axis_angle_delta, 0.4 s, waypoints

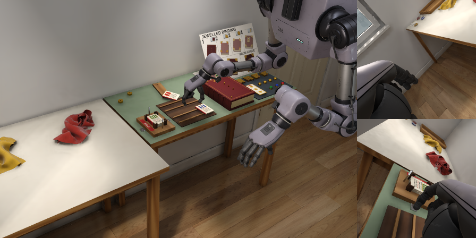R 335 -306 102, 1 0 -100, 100 -6 1, 42, tips 15 7 120, 24 86 121, 5 44 74, -11 40 66, -27 37 59. L 372 292 238, 0 0 -100, -100 0 0, 96, tips 15 12 123, 26 -105 124, 5 -106 125, -16 -106 122, -40 -102 103. Base. Camera 1029 1103 1039, -34 -76 -55, -92 38 4

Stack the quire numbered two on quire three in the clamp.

right position: -0.2 -0.2 0.0; gripper: 4.3; thumb: 0.0 0.1 0.1; index: 0.0 0.0 0.0; middle: 0.0 0.0 -0.1; ring: 0.0 0.0 0.0; little: 0.0 0.0 0.0
left position: -0.2 -0.2 -0.1; thumb: 0.0 0.0 0.0
base: -7.5 -6.5 6.1
